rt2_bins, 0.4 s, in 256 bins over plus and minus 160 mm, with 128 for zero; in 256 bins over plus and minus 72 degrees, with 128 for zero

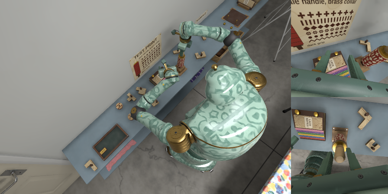R 526 -171 227, 0 0 -100, 48 -88 0, 36. L 527 -13 191, 73 -28 -62, -36 -93 0, 46. Base. Camera 29 382 1182, 36 -15 -92, -57 -82 -9

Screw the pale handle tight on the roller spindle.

0 128 128 128 128 128 210 172 128 128 128 128 128 128 147 128 128 128
